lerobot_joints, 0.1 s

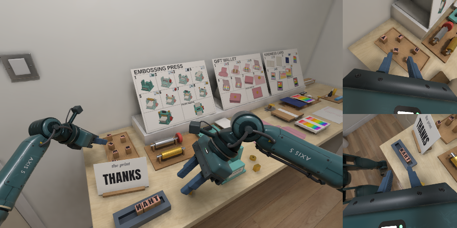R joints 54 49 -51 117 -85 74 -32, 400 -90 153, 0 64 -77, 100 0 0, 40. L joints 48 22 -22 70 -127 67 -27, 681 192 102, 58 -44 -69, -62 -78 -2, 40. Torso joints 384. Base. Camera 119 -13 518, 86 -13 -49, -15 -99 0
{"right_j1.pos": 54.2, "right_j2.pos": 49.4, "right_j3.pos": -51.4, "right_j4.pos": 117.4, "right_j5.pos": -85.3, "right_j6.pos": 74.3, "right_j7.pos": -31.5, "right_grip.pos": 36, "left_j1.pos": 48.0, "left_j2.pos": 21.8, "left_j3.pos": -22.5, "left_j4.pos": 70.0, "left_j5.pos": -127.5, "left_j6.pos": 67.5, "left_j7.pos": -26.7, "left_grip.pos": 37, "t1.pos": 383.8, "forward.pos": 0.0, "left.pos": 0.0, "turn_left.pos": 0.0}

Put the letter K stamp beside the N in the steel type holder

{"right_j1.pos": 54.2, "right_j2.pos": 49.4, "right_j3.pos": -51.4, "right_j4.pos": 117.4, "right_j5.pos": -85.3, "right_j6.pos": 74.3, "right_j7.pos": -31.5, "right_grip.pos": 36, "left_j1.pos": 53.5, "left_j2.pos": 17.0, "left_j3.pos": -25.4, "left_j4.pos": 56.4, "left_j5.pos": -129.7, "left_j6.pos": 64.3, "left_j7.pos": -28.7, "left_grip.pos": 37, "t1.pos": 383.7, "forward.pos": 0.0, "left.pos": 0.2, "turn_left.pos": 0.0}
